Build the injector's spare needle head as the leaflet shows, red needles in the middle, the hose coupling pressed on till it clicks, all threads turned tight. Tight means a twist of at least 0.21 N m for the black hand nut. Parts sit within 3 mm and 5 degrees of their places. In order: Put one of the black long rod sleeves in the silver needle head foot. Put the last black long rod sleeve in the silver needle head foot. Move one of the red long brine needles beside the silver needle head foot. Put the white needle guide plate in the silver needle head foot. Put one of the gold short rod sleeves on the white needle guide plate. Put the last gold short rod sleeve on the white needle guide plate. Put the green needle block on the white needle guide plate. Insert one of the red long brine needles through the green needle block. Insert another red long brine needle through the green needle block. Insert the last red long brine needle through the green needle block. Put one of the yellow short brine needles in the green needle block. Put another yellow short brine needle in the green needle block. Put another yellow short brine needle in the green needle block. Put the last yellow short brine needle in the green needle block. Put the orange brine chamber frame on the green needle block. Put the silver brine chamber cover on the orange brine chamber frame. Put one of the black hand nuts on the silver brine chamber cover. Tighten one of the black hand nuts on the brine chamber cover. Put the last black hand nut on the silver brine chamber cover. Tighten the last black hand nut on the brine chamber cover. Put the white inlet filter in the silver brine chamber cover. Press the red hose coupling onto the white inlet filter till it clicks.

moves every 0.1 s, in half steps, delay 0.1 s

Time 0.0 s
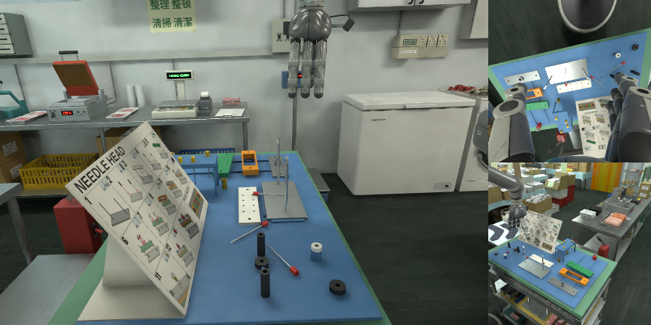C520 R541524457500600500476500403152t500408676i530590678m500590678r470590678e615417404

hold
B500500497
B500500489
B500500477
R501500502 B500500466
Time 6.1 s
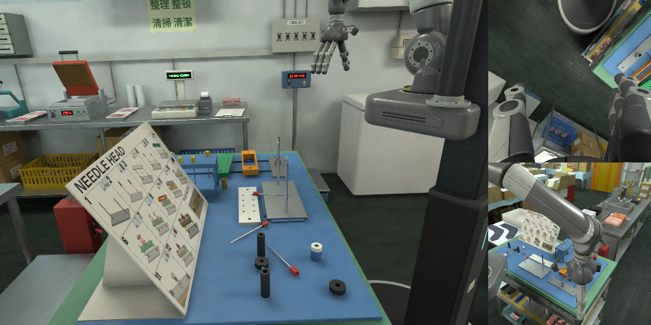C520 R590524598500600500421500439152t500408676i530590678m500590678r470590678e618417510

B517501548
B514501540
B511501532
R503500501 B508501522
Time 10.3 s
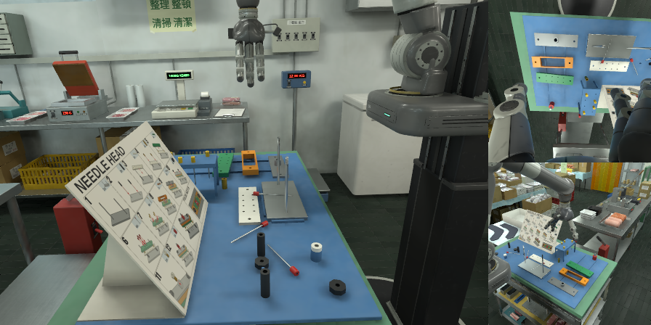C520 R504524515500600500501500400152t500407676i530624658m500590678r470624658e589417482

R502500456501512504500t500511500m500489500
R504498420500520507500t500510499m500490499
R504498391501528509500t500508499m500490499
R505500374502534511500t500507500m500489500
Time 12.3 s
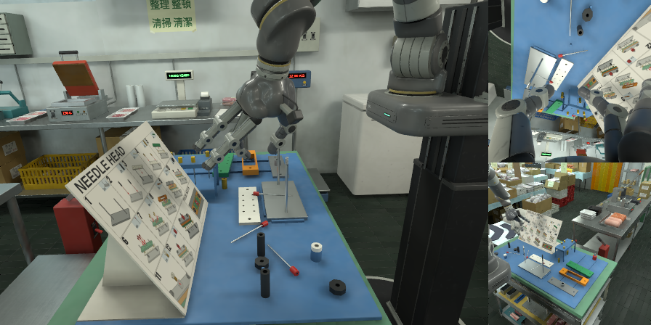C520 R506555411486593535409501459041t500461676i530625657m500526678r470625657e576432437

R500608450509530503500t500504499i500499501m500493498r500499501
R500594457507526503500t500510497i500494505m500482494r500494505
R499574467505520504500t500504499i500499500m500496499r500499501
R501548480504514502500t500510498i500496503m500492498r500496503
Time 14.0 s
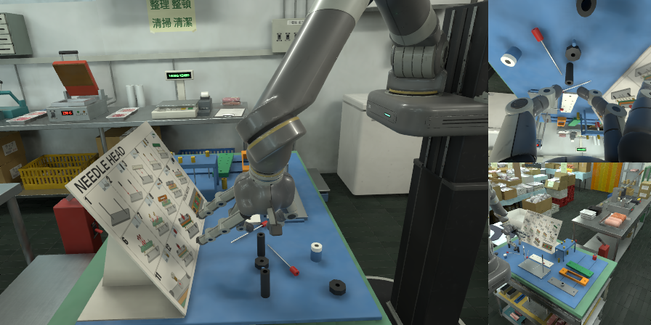C520 R506591397495588547401500490027t500474676i530625657m500524678r470625657e564463413

R500528500
R500520500
R500512500
hold
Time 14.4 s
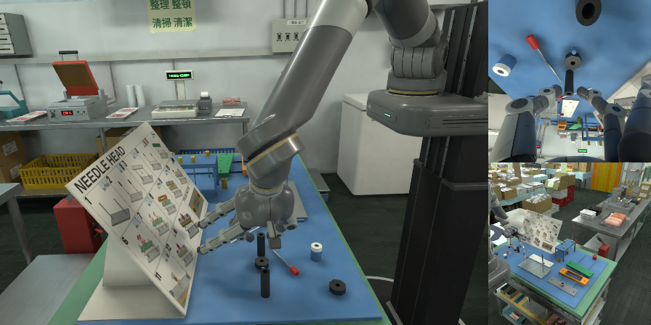C520 R506597397496588547400500490027t500474676i530625657m500524678r470625657e562467412

hold
hold
Rt500505500m500496500
hold
Rt500505500m500496500
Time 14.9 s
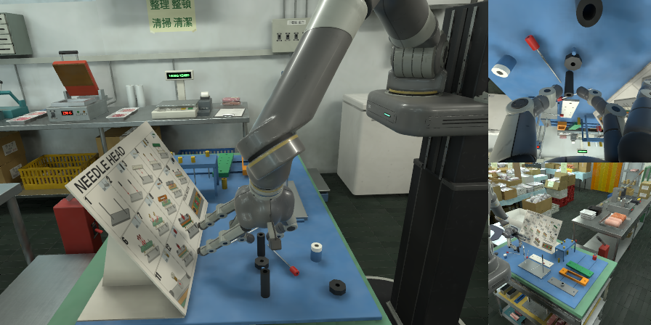C520 R506597397495588547400500490023t500476676i530625657m500522678r470625657e562467412

Rt500505500m500496500
Rt500505500m500496500
Rt500505500m500496500
Rt500503499i500499501m500495498r500499501
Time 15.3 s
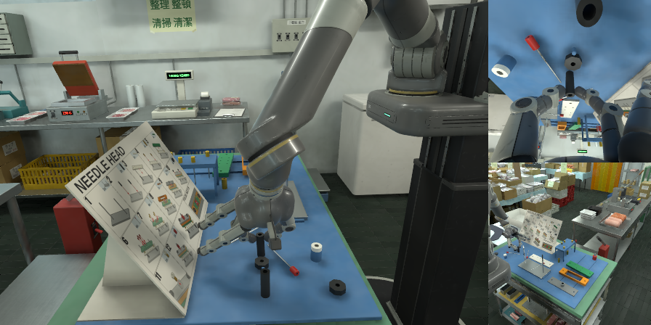C520 R506597397495588547400500490015t500481676i530625657m500519678r470625657e562467412

Rt500505497i500496504m500490496r500495504
Rt500508496i500491507m500485494r500493506
Ri500491507r500492506
Rt500509497i500492506m500485495r500492506
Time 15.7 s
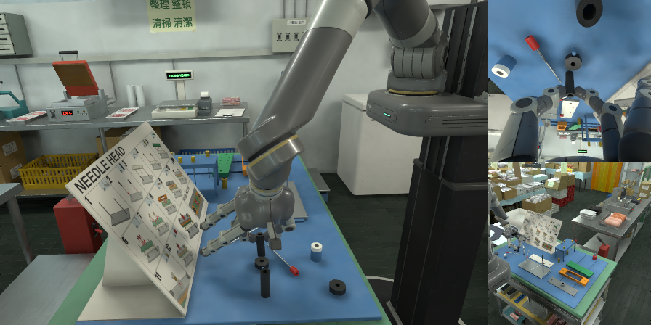C520 R506597397495588547400500490013t500482675i530618662m500518678r470619661e562467412

Ri500492506r500492506
Ri500492505r500492505
Ri500492505m500486494r500492505
Ri500492505r500492505
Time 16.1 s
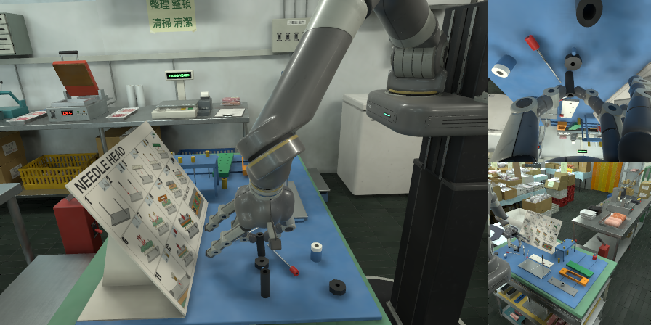C520 R506597397495588547400500490012t500482675i530608669m500517678r470609668e562467412

R500498500i500492505r500492504
R500496500i500493504r500492504
R499480503r500493504
R501458504500502500500
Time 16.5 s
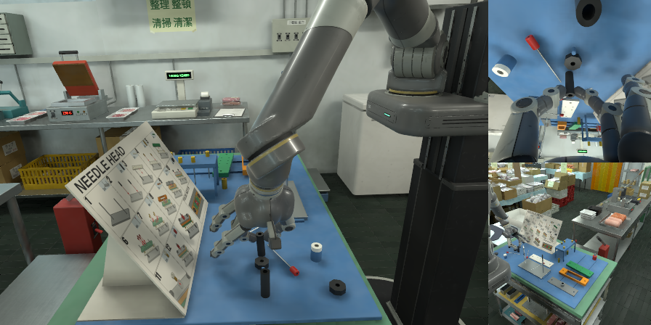C520 R506596397495588547400500490012t500482675i530600674m500517678r470600673e562467412

R504430509500510500500i500498501r500496503
R508404519500520500500
R510386529500528500500
R512380533500532500500
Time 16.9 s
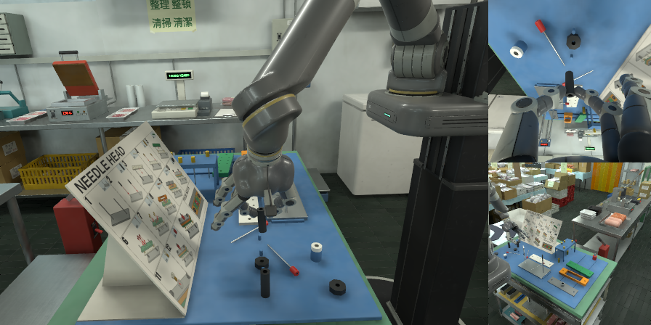C520 R507579400500588547400499500012t500482675i530598675m500517678r470596676e565457416

R517388539501534497500
R521402549501534497500
R526424567502534499500
R534444583503536498500
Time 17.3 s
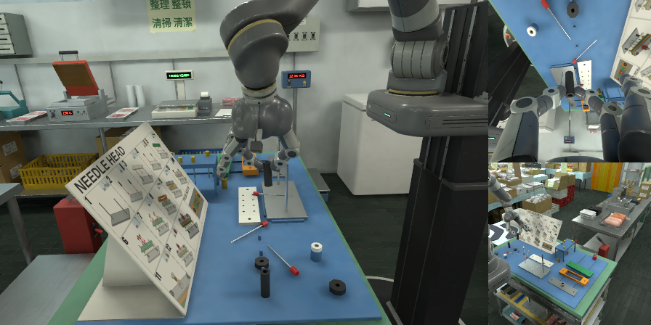C520 R511556409511589544403499525012t500482675i530598675m500517678r470595677e570443426

R540466591502534496500
R539486594501530497500
R537498588502526499500
R532500573502522499500
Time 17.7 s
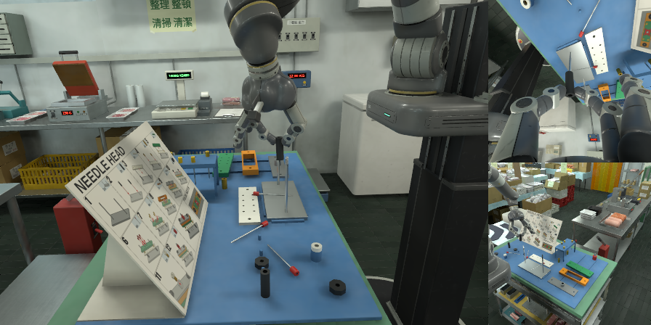C520 R520550429522589541412500547012t500482675i530598675m500517678r470595677e575432437

R522500550502516499500
R512500533502508499500
R507500517502504499500
hold
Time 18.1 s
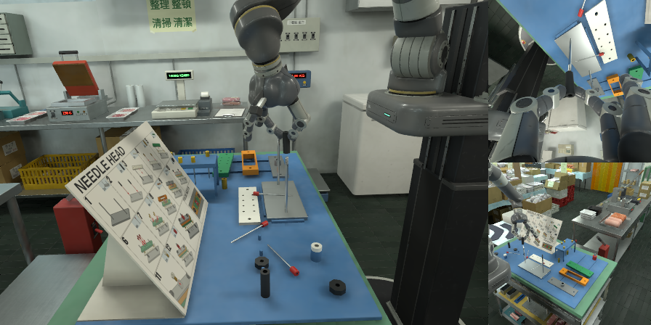C520 R524550439526588539417500556012t500482675i530598675m500517678r470595677e578428443

hold
R500500500
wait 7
R502500499
R502504499502500503500
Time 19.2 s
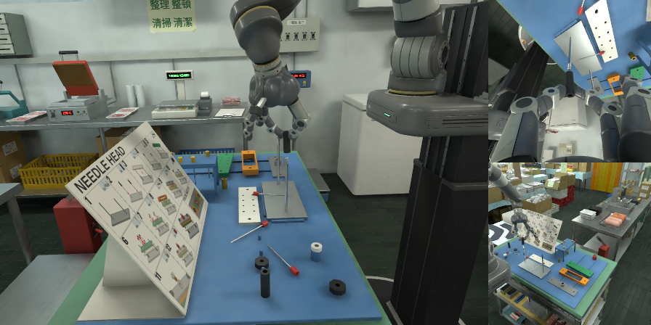C520 R525550439526588539417500556012t500482675i530598675m500517678r470595677e578428443

R503506501503500505500
R504508499503500505500
R502508499503500505500
R502508499503500505500
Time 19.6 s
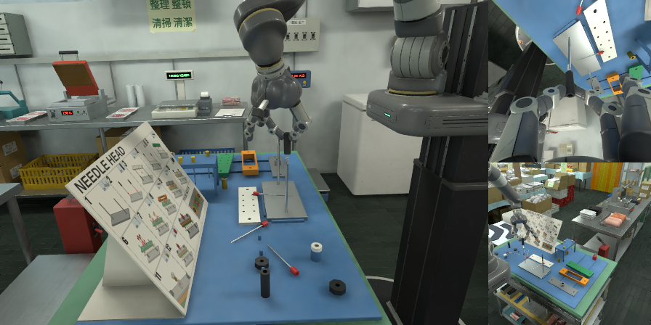C520 R525552439524588541417497556012t500482675i530598675m500517678r470595677e578428442

R502508499
R500508500
R501510502
R500508500
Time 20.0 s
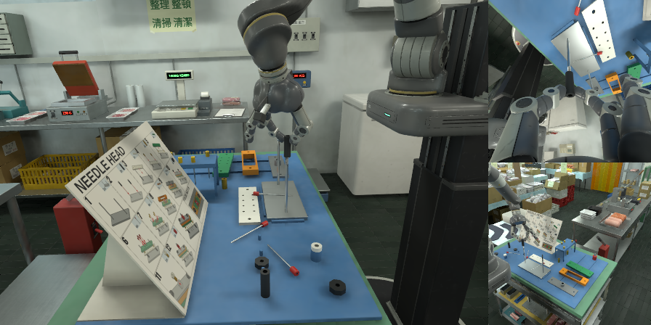C520 R525554439522588542417494556012t500482675i530598675m500517678r470595677e578429441

R500506500
R500504500
hold
hold
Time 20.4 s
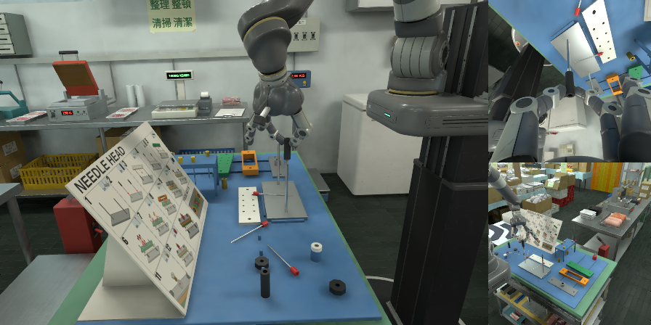C520 R525555439522588542417494556012t500482675i530598675m500517678r470595677e578429441

hold
R500510500
R500522500
R500540500
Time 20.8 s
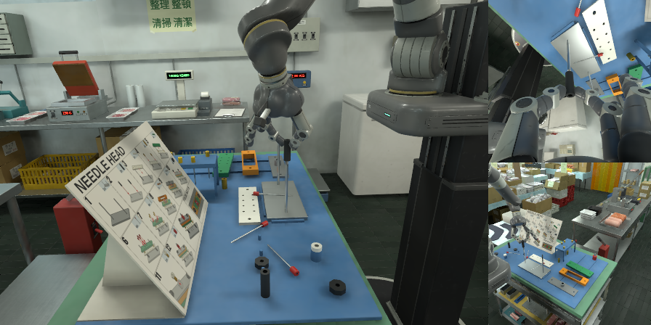C520 R525557439522588542417494556012t500482675i530598675m500517678r470595677e577430441

R498556501
R498564501
R500566500
R502566499
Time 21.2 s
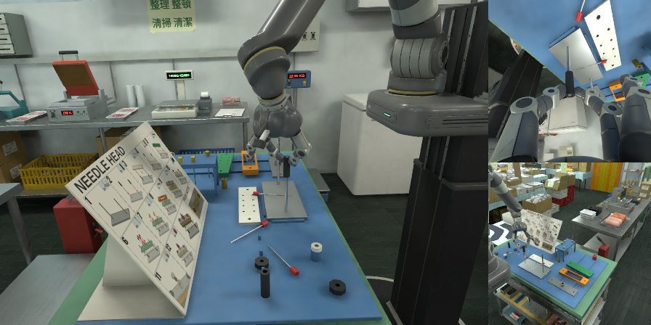C520 R525569439523588542417494556012t500482675i530598675m500517678r470595677e572435436

R500566500
R500566500
R501566502
R501560502
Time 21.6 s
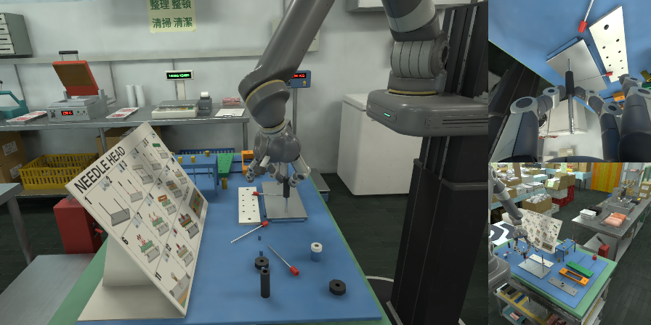C520 R525584439523588542417494556012t500482675i530598675m500517678r470595677e565443431

R500550500
R500534500
R500520500500500500500
R500508500
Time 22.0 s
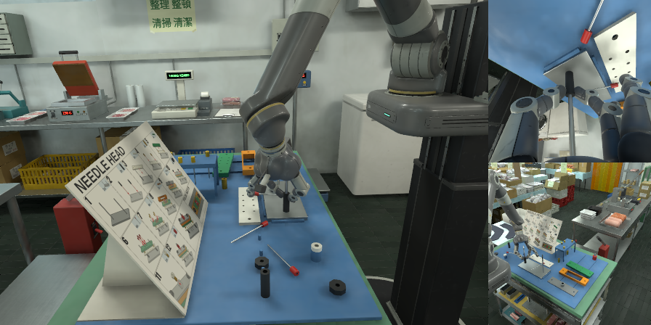C520 R525594439523588542418494556012t500482675i530598675m500517678r470595677e561450428

hold
hold
Rt500504499m500492497
Rt500501500m500499500
Rt500498500m500501500
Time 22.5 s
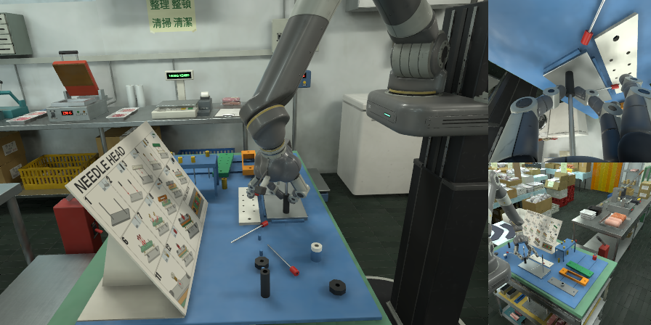C520 R525594439523588543417494556012t500482676i530598675m500517678r470595677e560451427

Rt500497500m500502500
Rt500496500m500503500
Rt500494500i500508496m500505500r500508496
Ri500516491m500504500r500517491
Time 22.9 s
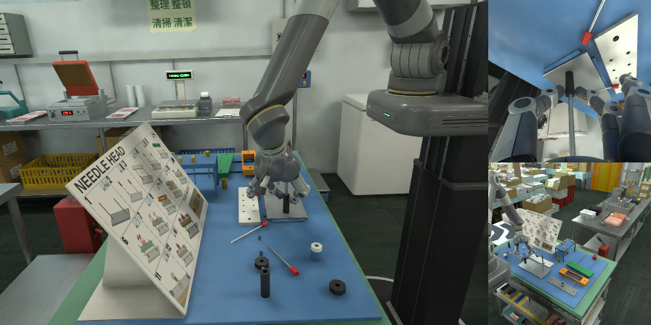C520 R525594439523588542417494556019t500478676i530598675m500521678r470595677e560451427

Ri500516490r500517490
Ri500511492r500513491
Ri500505496r500506495
Ri500506495r500507495
Ri500507495r500508494
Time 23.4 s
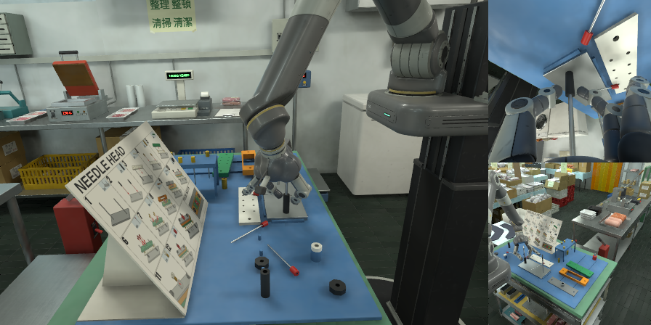C520 R525594439523588543417494556027t500474676i530612667m500524678r470611668e560451427

Rr500514488
Ri500505496r500510492
R500496500i500507494r500505496
R500486500i500506494r500503497
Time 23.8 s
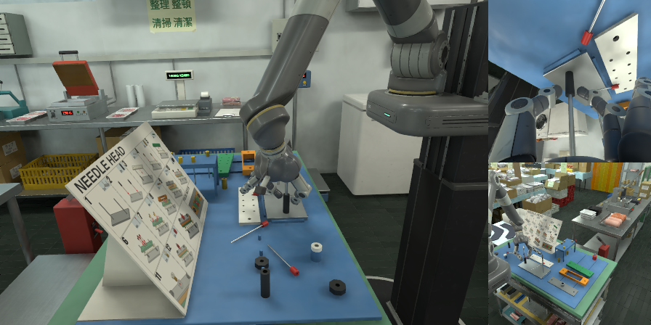C520 R525594439523588543417494556027t500474676i530618663m500524678r470621660e560451427

R500468500
R500448500i500503497r500502498
R500434500i500503497r500504496
R501428502i500503497
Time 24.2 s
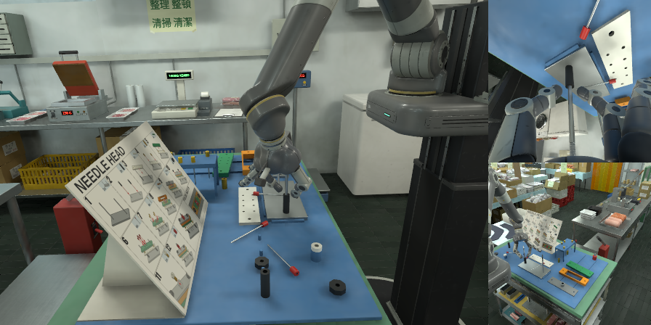C520 R525588439522588542417494556027t500474676i530620661m500524678r470621660e563446429

R501426502i500503497
R500426500i500503497
R497434492i500503497
R494446480502498499500
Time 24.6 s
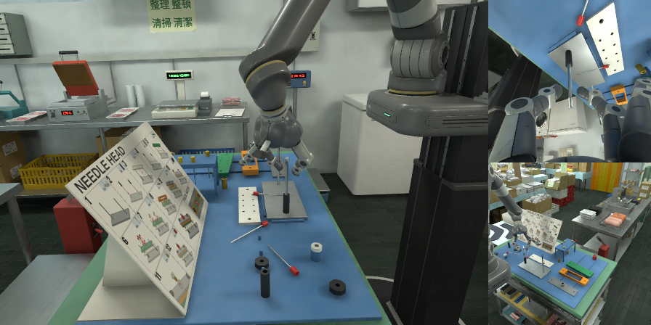C520 R525571439522588542417494556027t500474676i530619662m500524678r470622660e571437435

R488468457501496497500i500506494
R483496432501496497500
R476518410501494497500
R470534395498492497500
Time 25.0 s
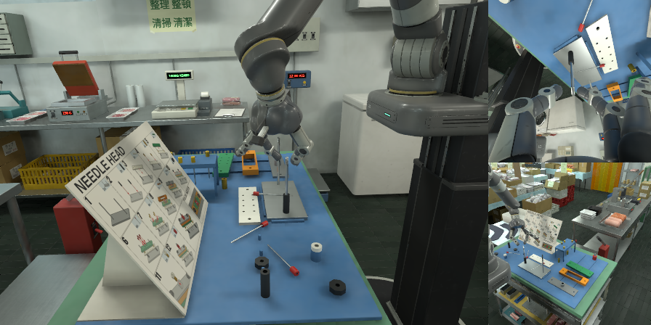C520 R523564430522588542416495554027t500474676i530618662m500524678r470622660e572436434

R470540387498492497500
R470542387499492498500
R470542387497492499500
R470544387496492498500
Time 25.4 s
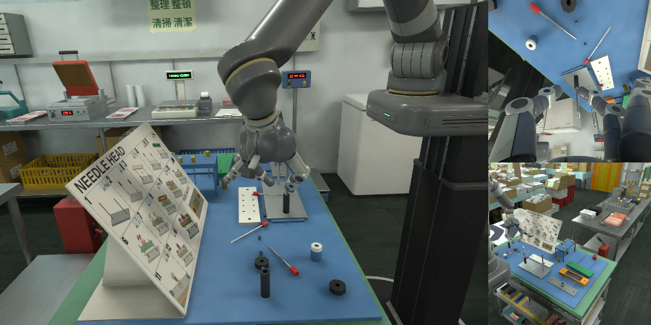C520 R516572406521587544413497549027t500474676i530619662m500524678r470622660e566451421

R471542392496492498500
R473538398497494499500
R475534406497494499500
R478530421497494499500
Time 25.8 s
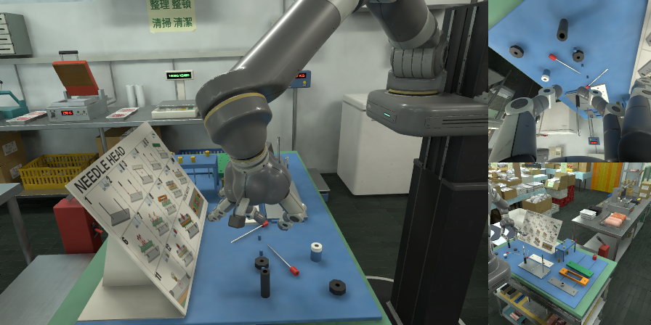C520 R510581382521588544410499545027t500474676i530619662m500524678r470622660e561472410

R480524438497494499500
R488516460
R494510477
hold
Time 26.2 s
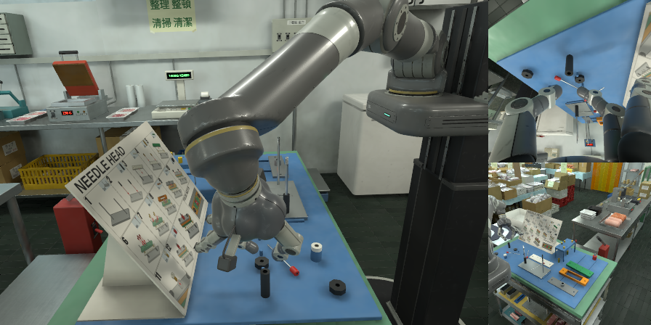C520 R507586368520588544409500541027t500474676i530619662m500524678r470622660e558492404

hold
hold
hold
hold
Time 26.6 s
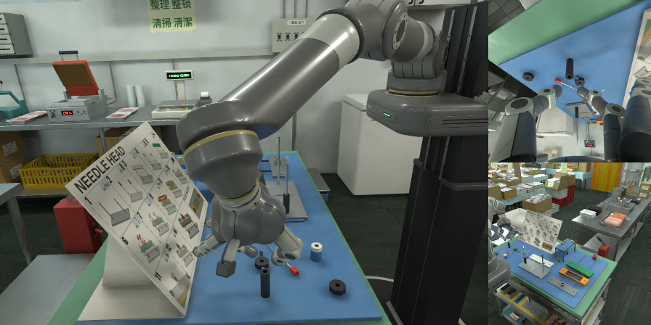C520 R506586367520588543409500541027t500474676i530619662m500524678r470622660e558494404

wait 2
R500508500498500501500
R500518500
R500530500
R500536500
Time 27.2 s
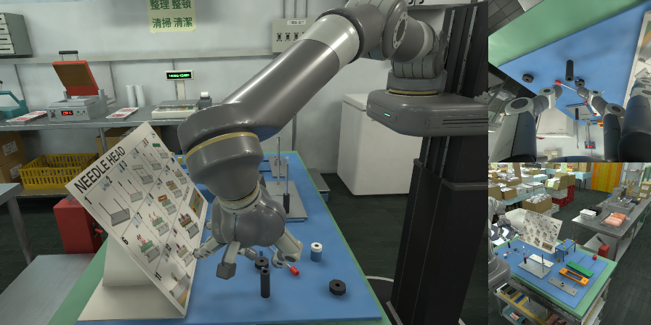C520 R506588367519588543409500541027t500474676i530619662m500524678r470622660e558494404

R498536501
R498528501
R501520502
R500512500
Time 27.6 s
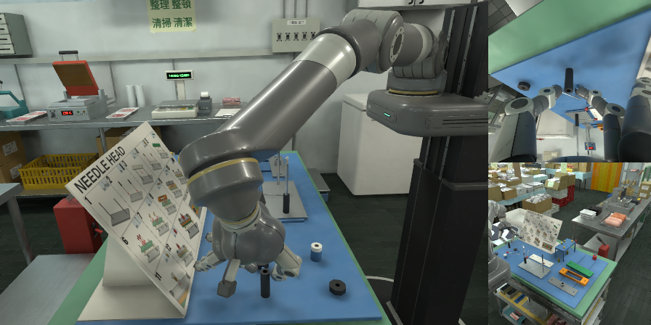C520 R506596367519588543409500541027t500474676i530619662m500524678r470622660e557500404

R500504500
hold
hold
R500500500t500504500m500496500r500503497
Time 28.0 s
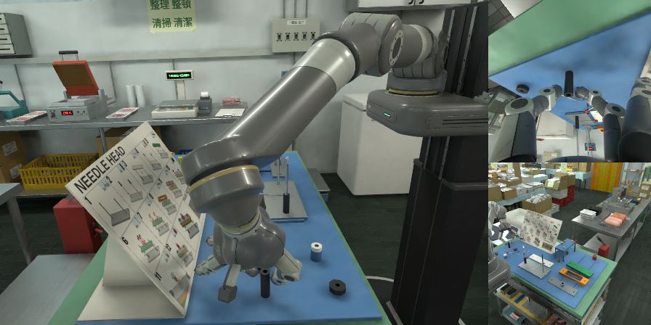C520 R506597367519588543409500541027t500474676i530619662m500524678r470622660e557501404

Rt500505500m500495500
Rt500505500m500495500
Rt500505500m500495500
Rt500505500m500495500
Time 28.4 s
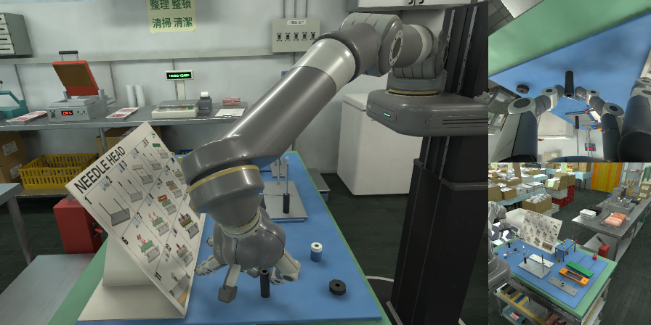C520 R506597367519588543409500541017t500479676i530619662m500519678r470621660e557501404

Rt500505500m500495500
Rt500502499m500496498
Rt500505498i500503497m500490496r500501499
Rt500508496i500499501m500485493r500497503
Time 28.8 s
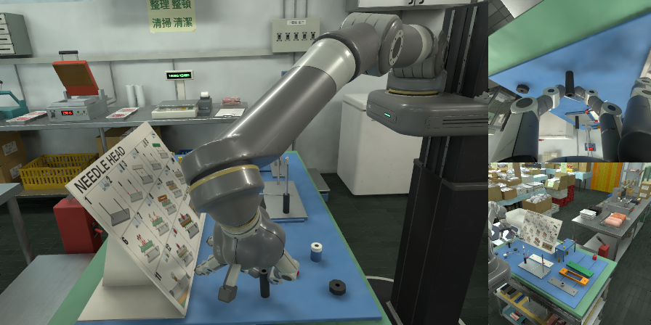C520 R506597367519588543409500541013t500481676i530619662m500517678r470621660e557501404

Rt500509496i500495504r500493505
Rt500510496i500494504m500485494r500492506
Ri500494505r500492506
Rt500509497i500494504r500492505
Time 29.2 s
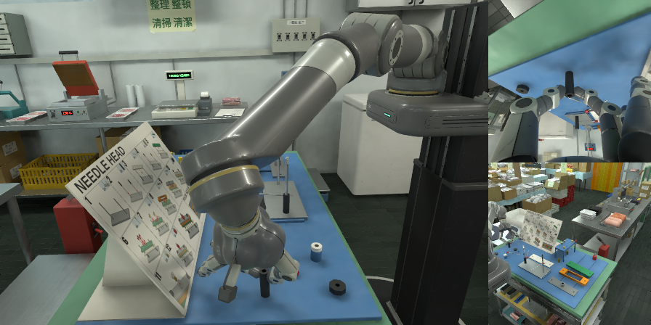C520 R506597367519588543409500541011t500482675i530612667m500516678r470613666e557501404

Ri500492505r500494504
hold
R500498500i500495503r500495503
R500496500i500496502r500496502
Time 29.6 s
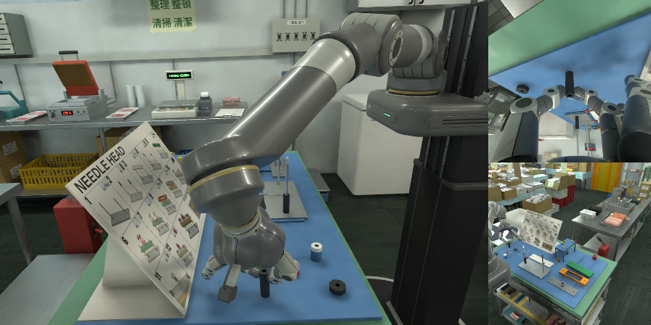C520 R506597367519588543409500541011t500482675i530604672m500516678r470606671e557501404

R501488502
R502468506i500497501r500498501
R503444515500498500500i500497501r500497502
R506422534500496500500i500496502
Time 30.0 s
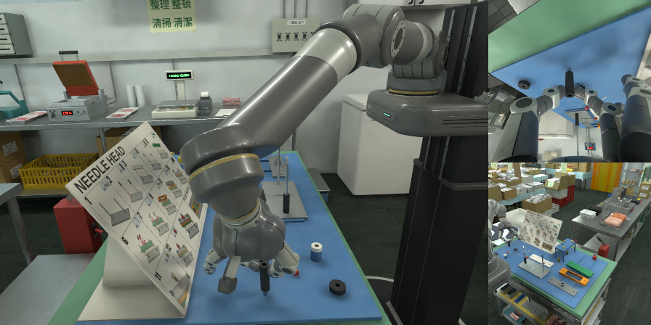C520 R506592368519588543409500541011t500482675i530600674m500516678r470602673e557497404

R510410554i500496502r500498501
R510400568500496500500i500496502r500500499
R511396577
R511398582502496499500r500499500
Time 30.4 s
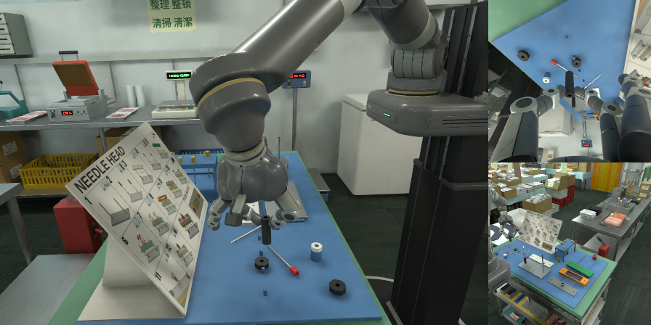C520 R508573380517589542408500538011t500482675i530596676m500516678r470599675e561472409

R513404585502494499500r500495502
R513422595
R515440605502496499500
R517464616503494498500
